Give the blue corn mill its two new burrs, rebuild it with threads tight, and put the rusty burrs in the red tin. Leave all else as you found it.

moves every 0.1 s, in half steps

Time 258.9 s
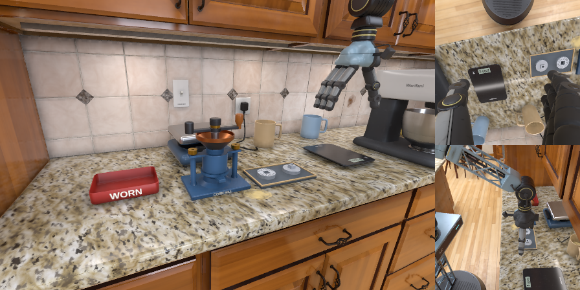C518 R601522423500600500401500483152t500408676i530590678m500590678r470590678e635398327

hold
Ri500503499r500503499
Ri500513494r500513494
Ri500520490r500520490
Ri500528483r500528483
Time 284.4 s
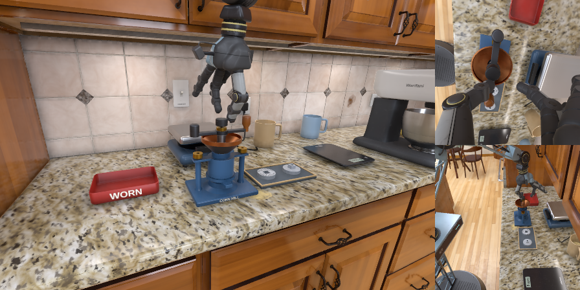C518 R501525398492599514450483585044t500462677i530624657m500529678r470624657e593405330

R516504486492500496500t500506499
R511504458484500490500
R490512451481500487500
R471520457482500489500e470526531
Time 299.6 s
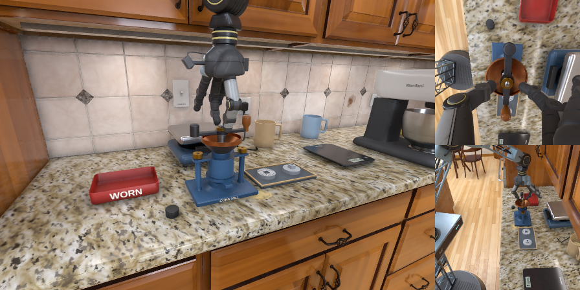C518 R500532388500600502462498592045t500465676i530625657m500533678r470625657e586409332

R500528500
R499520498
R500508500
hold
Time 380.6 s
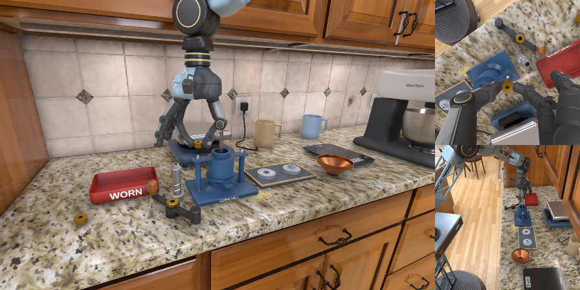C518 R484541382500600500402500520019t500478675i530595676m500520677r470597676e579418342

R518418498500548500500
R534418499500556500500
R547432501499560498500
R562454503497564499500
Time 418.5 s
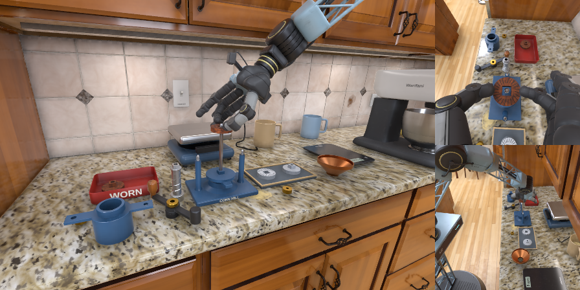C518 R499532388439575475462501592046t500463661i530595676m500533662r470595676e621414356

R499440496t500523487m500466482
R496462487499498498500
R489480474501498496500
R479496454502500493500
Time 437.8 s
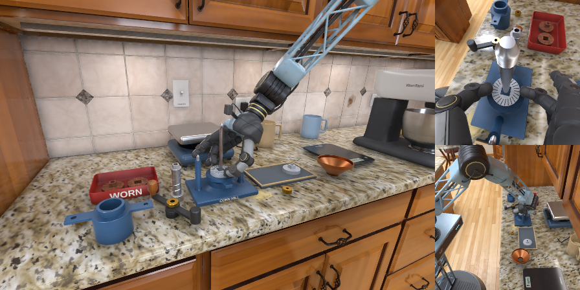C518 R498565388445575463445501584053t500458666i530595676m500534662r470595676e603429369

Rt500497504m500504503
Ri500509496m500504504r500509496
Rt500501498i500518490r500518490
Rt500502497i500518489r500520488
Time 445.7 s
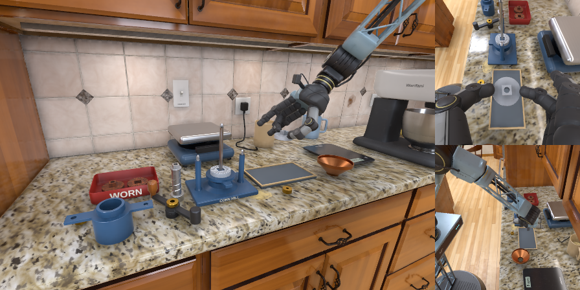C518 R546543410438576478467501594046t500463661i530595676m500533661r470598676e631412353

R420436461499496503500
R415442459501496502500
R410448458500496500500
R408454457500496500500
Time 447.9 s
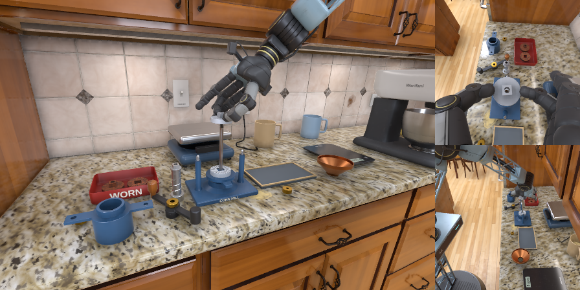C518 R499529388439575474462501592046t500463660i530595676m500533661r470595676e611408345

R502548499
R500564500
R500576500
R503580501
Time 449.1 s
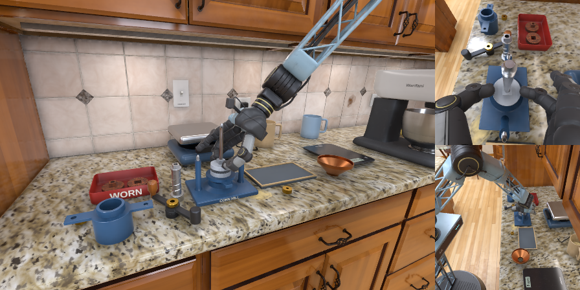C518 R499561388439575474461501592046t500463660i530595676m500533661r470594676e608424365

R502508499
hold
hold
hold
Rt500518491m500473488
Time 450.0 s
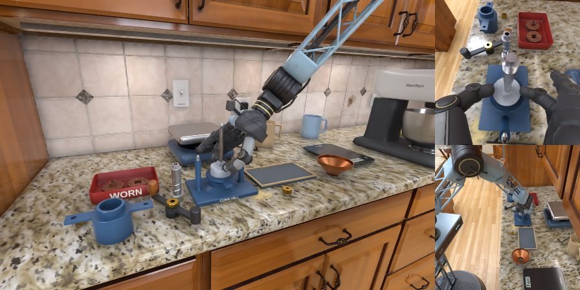C518 R499562388439575474462501592048t500463661i530595676m500534663r470594676e608425366

R500500500t500499502m500502503
Rt500497505m500502504
Rt500497504
hold
Rt500499500
Rt500501499
Rt500501499
hold
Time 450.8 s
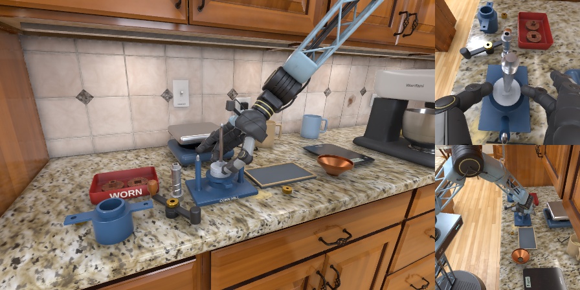C518 R499562388439575474461501592053t500460666i530595676m500536667r470594676e608425366

R500494500
R500488500
R500478500i500502499r500502499
R500468500t500499500i500515492m500501500r500515492
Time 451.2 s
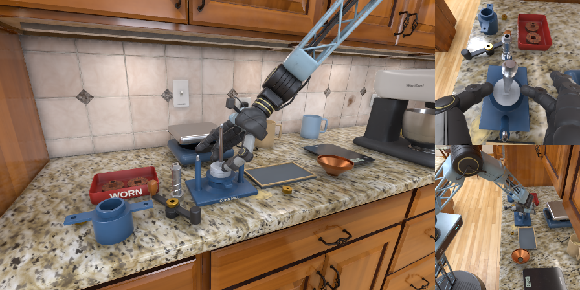C518 R499560388439575474462501592053t500460665i530595676m500536667r470595676e608423364

R500458500i500517491m500502500r500520489
R502458499t500499500i500516490r500520488
R500472500i500515490m500502500r500516488
Ri500512490r500511491
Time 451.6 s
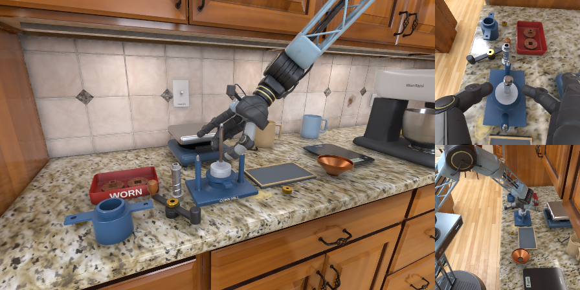C518 R499552388439575474462501592055t500460665i530614665m500538667r470617663e609419359

R500500500i500510492
Ri500506495r500504497
R499496498t500498502m500502503
R495484497501500497500t500496506m500505508
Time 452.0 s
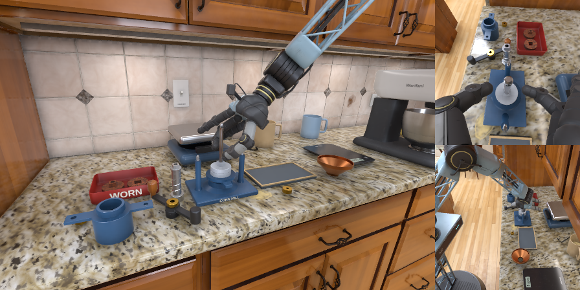C518 R499552388439575474462501592057t500459666i530624657m500539667r470624657e609419359

R489472491502500493500t500491510m500508511
R475462477505500490500t500489509m500510508
R458460463506500485500t500489505m500510504
R439466449508500480500t500492502m500507501e448476444
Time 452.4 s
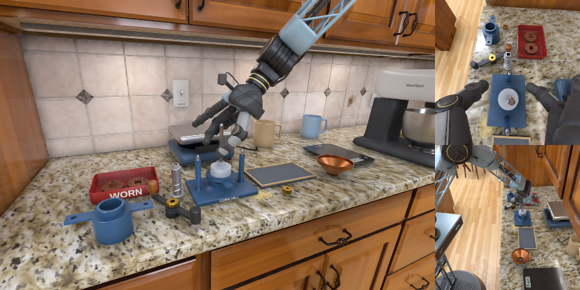C518 R495546385443579476462501592077t500449675i530625657m500549678r470624657e603413350

R422474437510500478500e444486453
R416484431512500473500e436496458
R413490430513500470500e425504459
R411500428513500470500e417514466
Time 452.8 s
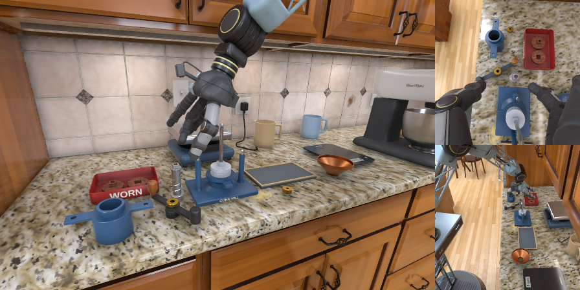C518 R478541370460590483462501592088t500443676i530625657m500554678r470624657e590412341

R413506430513500470500e411526473
R414514432513500470500e408538482
R416520431513500470500e406548491
R421528433514500472500e404556490
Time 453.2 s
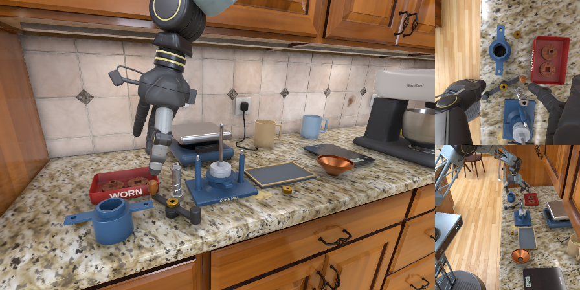C518 R460544356481598491462501593088t500443676i530625657m500554678r470624657e571420338

R425534440513500475500e402558478
R436540447510500480500
R447546454507500483500
R465546470506500487500
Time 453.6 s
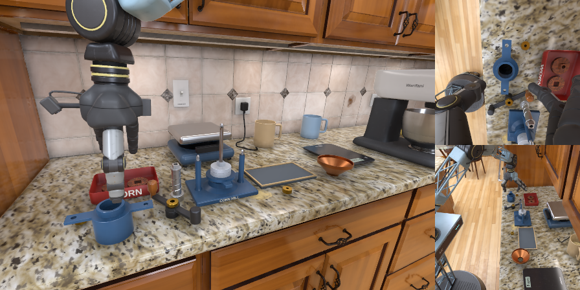C518 R447552345497600498463501593088t500443676i530625657m500554678r470624657e552432333

R480540485506498492500
R494524494
R501510497
hold
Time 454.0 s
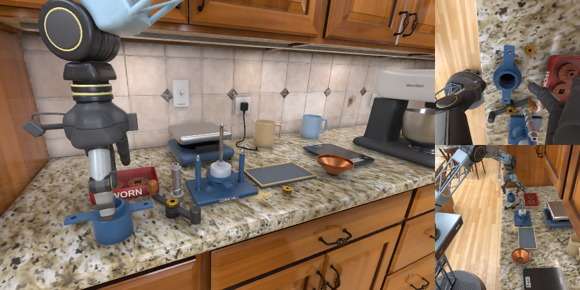C518 R444558343501600500462500593088t500443676i530625657m500554678r470624657e546436331

hold
R500514500
R499530503
R498542501
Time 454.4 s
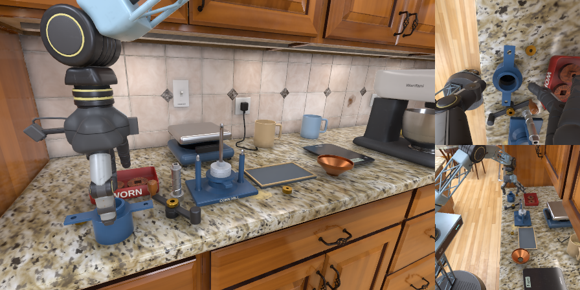C518 R444561343500600500462500592088t500443676i530625657m500554678r470624657e546438331

R500544500
R502536499
R503524501
R502512499
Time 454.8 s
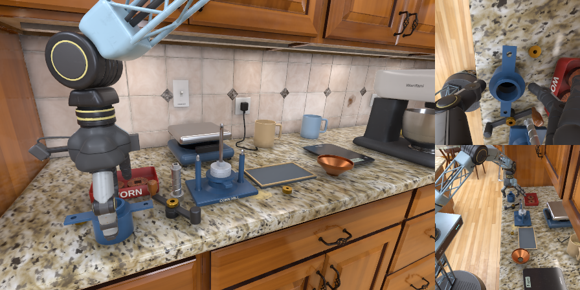C518 R444569343500600500462500592088t500443676i530625657m500554678r470624657e543441332

R500504500
hold
hold
Rt500501500m500498500
Rt500505500m500495500
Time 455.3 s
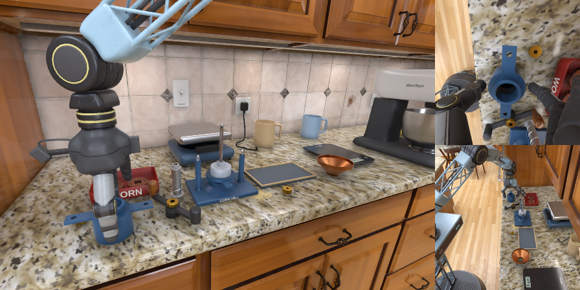C518 R444569343500600500462500592087t500443676i530625657m500554678r470624657e543441332

Rt500508500m500491499
Rt500511495m500489494
Rt500503500m500495500
Rt500514499i500495504m500479498r500495504
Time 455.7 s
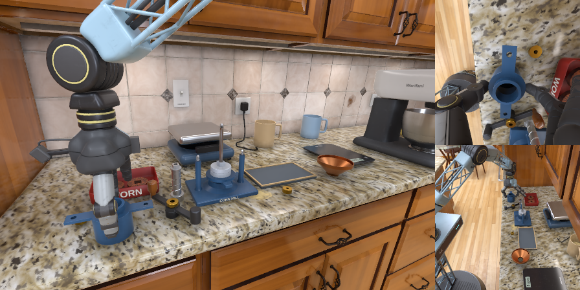C518 R444569343500600500462500592072t500450675i530625657m500545676r470624657e543441332

Rt500525497i500493506m500463493r500493506
Rt500533492i500493506m500453484r500493506
Rt500534492i500492506m500452483r500492506
R500492500t500535491i500492506m500452480r500492506
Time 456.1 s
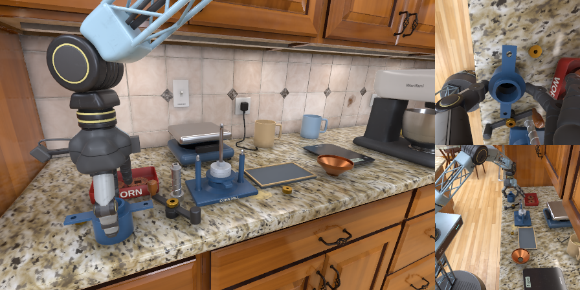C518 R444569343500600500462500592066t500453675i530615664m500543677r470615665e543441332

R500484500i500492506r500492506
R500468500t500534491i500492505r500492505
R503454501i500492505r500492505
R508434506i500492505r500493504
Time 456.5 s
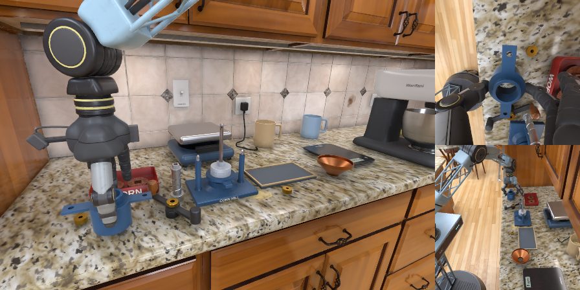C518 R444562343500600500462500592066t500453675i530606671m500543677r470606671e545438331

R516422511i500492505r500493504
R530414522
R542414532r500495502
R552418544e559454512
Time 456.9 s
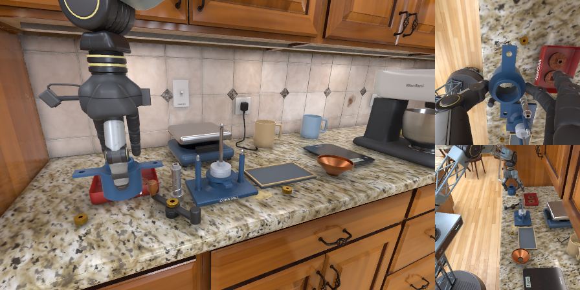C518 R451545349500600501462499592066t500453675i530599675m500543677r470599675e554429331

R557422546r500497501
R563428551r500496502
R565432550
R566436554
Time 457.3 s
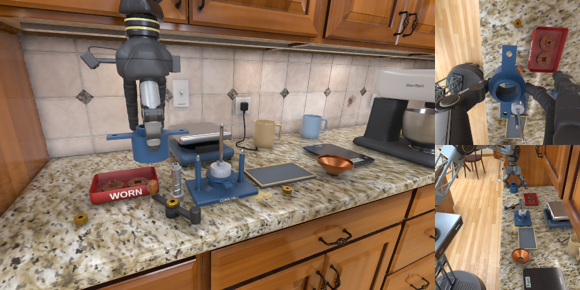C518 R464530359500600501462499592066t500453675i530599675m500543677r470595676e567419332

R569438555
R571442556
R572444558
R573450560499502498500
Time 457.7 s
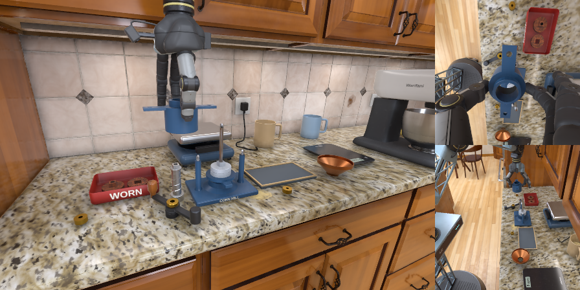C518 R479519371500600500462500592066t500453675i530599675m500543677r470594677e580412332

R573456560
R572464558
R571472554
R560488548
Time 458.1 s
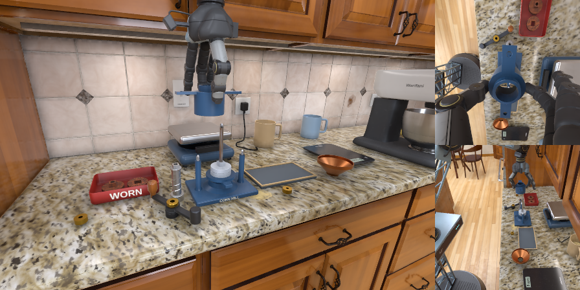C518 R492513382500600500463500593066t500453675i530599675m500543677r470594677e590407332

R546502537
R529516524
R516522511
R506514504
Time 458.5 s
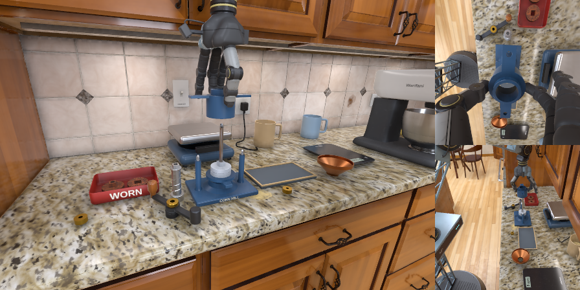C518 R499516388500600500463500593066t500453675i530599675m500543677r470594677e593407333

hold
R500498500
hold
R502500499
R503504501
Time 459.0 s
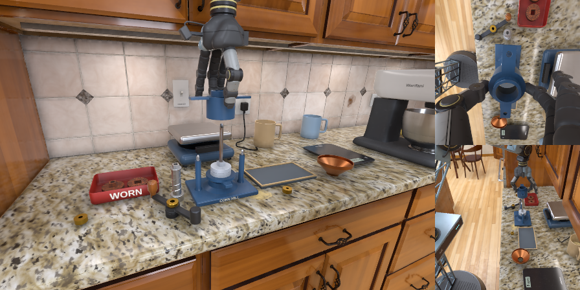C518 R499516388500600500463500593066t500453675i530599675m500543677r470594677e593407333

R505510503500498500500
R505518503
R505526503
R504538501e499508515
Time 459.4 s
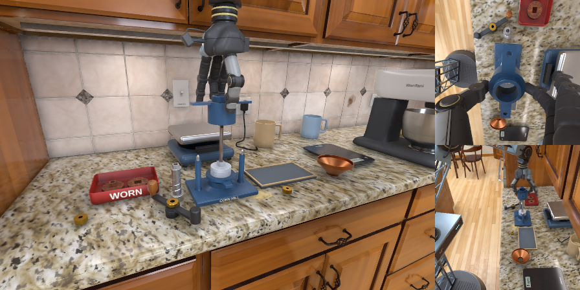C518 R500520388501600500462500592066t500453675i530599675m500543677r470594677e592408334

R503552501
R500570500
R500584500
R500586500
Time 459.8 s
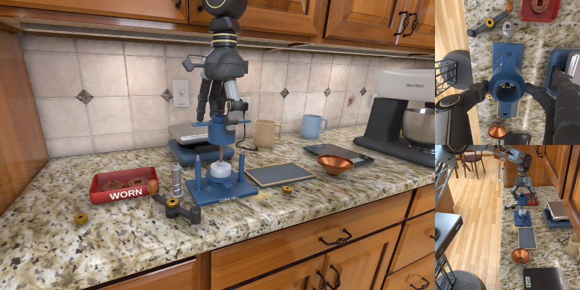C518 R500535389501600500462500592066t500453675i530599675m500543677r470594677e589411339

R502580499501500502500
R502566499
R502552499
R500536500
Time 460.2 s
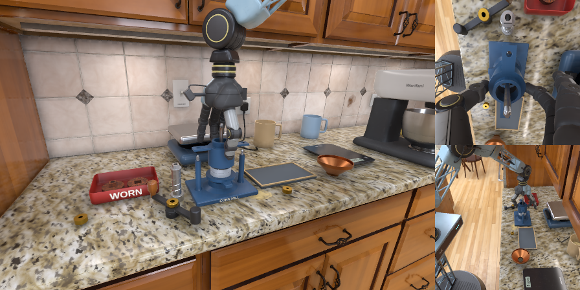C518 R500550389500600500462500592066t500453675i530599675m500543677r470594677e585416344

R500528500
R502520499
R502514499
R502510499
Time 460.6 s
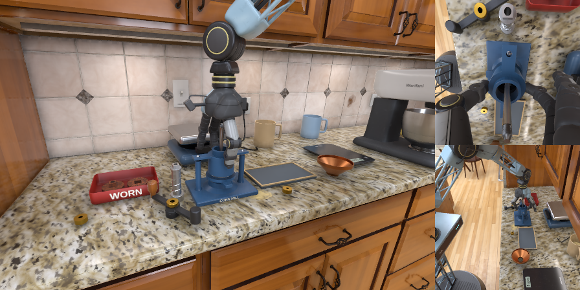C518 R500555389500600500462500592066t500453675i530599675m500543677r470594677e583418345

R500508500
R500504500
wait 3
R500502500t500526495m500462487
Rt500509499m500486498
Rt500500501m500500501
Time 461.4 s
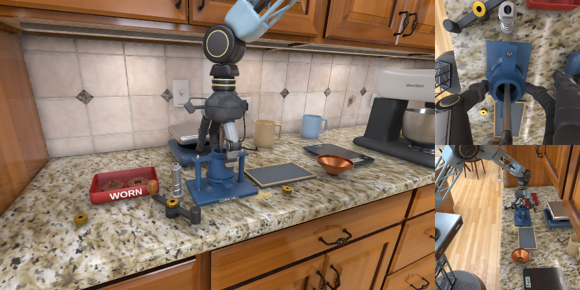C518 R500556389500600500462500592069t500452675i530599675m500544677r470594677e583418346

Rt500499501m500500502
Rm500500501
R502502499t500499500m500500501
Rt500498500m500502500
Rt500493500i500508495m500507500r500510495
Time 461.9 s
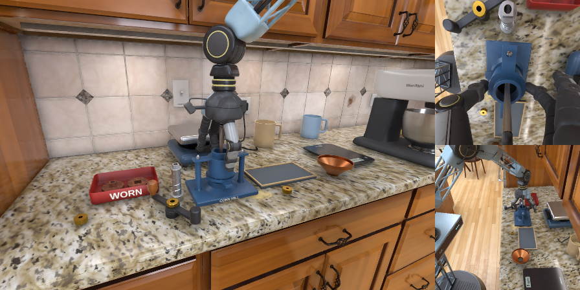C518 R500556388500600500462500592073t500450676i530599675m500546678r470594677e583418346

Rt500492500i500514491m500511500r500517491
Ri500519487m500508500r500521487
Ri500516489r500519487
Ri500512491r500514489
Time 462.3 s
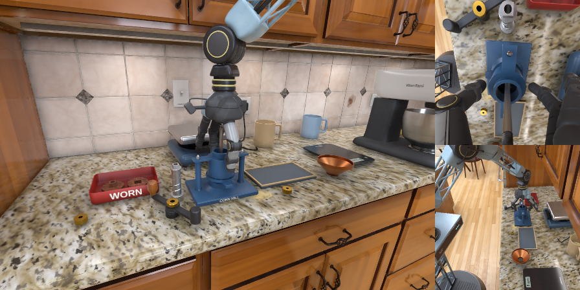C518 R500556388500600500462500592089t500443676i530617663m500555678r470615665e583418346

Ri500507494r500509493
Rr500505496
R500498500i500503497
R500494500i500505496
